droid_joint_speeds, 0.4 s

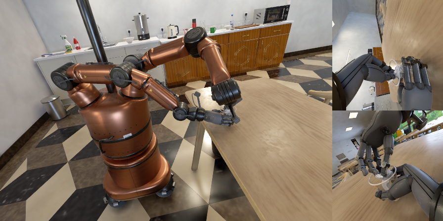R joints -64 102 -8 50 -10 -32 88, 312 546 800, -30 92 -26, 95 31 0, 46, tips 12 10 105, 17 69 105, 3 68 106, -11 68 102. L joints -115 -54 -126 86 86 -115 -73, 315 536 841, -58 -9 -81, 33 -94 -13, 0, tips 11 -31 106, 18 -42 105, 3 -42 106, -10 -61 102. Torso joints 28. Camera 857 225 1205, -86 7 -51, 15 98 -13

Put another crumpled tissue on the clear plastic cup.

[0.00, 0.00, 0.00, 0.00, 0.00, 0.00, 0.00, 0.62, 0.000, 0.000, 0.000, 0.000, 0.000, 0.000, 0.000, 0.000, 0.000, 0.000, 0.000, 0.000, 0.02, 0.03, 0.02, 0.03, 0.01, -0.01, 0.00, 0.27, -0.002, 0.097, 0.000, 0.001, -0.100, 0.003, -0.001, -0.091, 0.000, -0.002, -0.038, 0.000, 0.000]
